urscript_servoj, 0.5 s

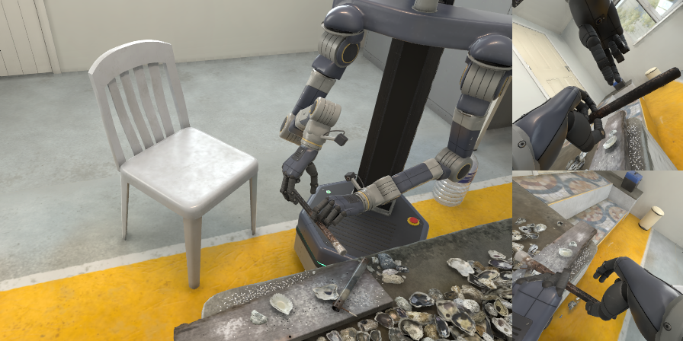R joints 31 25 -53 115 2 -104 64, 460 -142 242, 2 28 -96, 82 -55 -14, 48, tips 15 15 124, 24 78 125, 6 78 125, -10 41 66, -21 39 59. L joints -10 0 -22 88 30 -3 -30, 502 -82 187, 62 -41 -67, -55 38 -74, 2, tips 17 -36 105, 18 -62 107, 6 -45 63, -10 -43 56, -22 -42 50. Torso joints 332. Camera 1341 105 1021, -72 -32 -61, -45 89 5
servoj([0.5491, 0.4447, -0.9269, 2.0043, 0.0371, -1.8161, 1.1212]) # right
rq_move(127) # right
set_thumb([0.015, 0.015, 0.124]) # right
set_index([0.024, 0.078, 0.125]) # right
set_middle([0.006, 0.078, 0.125]) # right
set_ring([-0.010, 0.041, 0.066]) # right
set_little([-0.021, 0.039, 0.059]) # right
servoj([-0.1789, 0.0047, -0.3875, 1.5302, 0.5192, -0.0535, -0.5236]) # left
rq_move(250) # left
set_thumb([0.017, -0.036, 0.105]) # left
set_index([0.018, -0.062, 0.107]) # left
set_middle([0.006, -0.045, 0.063]) # left
set_ring([-0.010, -0.043, 0.056]) # left
set_little([-0.022, -0.042, 0.050]) # left
set_torso([0.332])

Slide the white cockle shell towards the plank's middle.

servoj([0.5494, 0.4439, -0.9273, 2.0049, 0.0364, -1.8160, 1.1211]) # right
set_middle([0.006, 0.078, 0.126]) # right
set_ring([-0.010, 0.041, 0.065]) # right
set_little([-0.022, 0.039, 0.059]) # right
servoj([-0.1793, 0.0026, -0.3854, 1.5359, 0.4973, -0.0585, -0.5033]) # left
rq_move(255) # left
set_thumb([0.019, -0.056, 0.094]) # left
set_index([0.023, -0.042, 0.094]) # left
set_middle([0.006, -0.044, 0.063]) # left
